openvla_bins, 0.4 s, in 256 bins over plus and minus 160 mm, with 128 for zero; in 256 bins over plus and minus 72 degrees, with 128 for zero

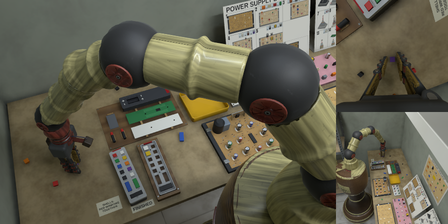R -319 177 1028, -2 60 80, -10 80 -60, 29. Base. Camera 957, 2 -60 -80

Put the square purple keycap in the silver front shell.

128 124 123 128 128 128 37 128 128 128
